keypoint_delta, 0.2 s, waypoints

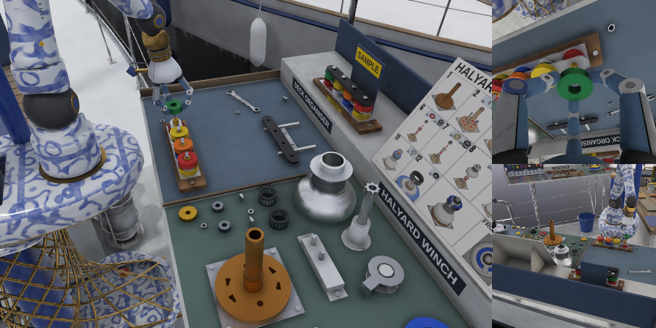R -205 602 943, 10 99 1, 52 -6 85, 46, tips 0 -30 146, 28 16 146, -27 15 146. Base. Camera 1577, 1 66 75, 100 -1 0

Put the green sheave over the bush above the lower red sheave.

R501509501505499510490502484t500510497i486493495m512492495
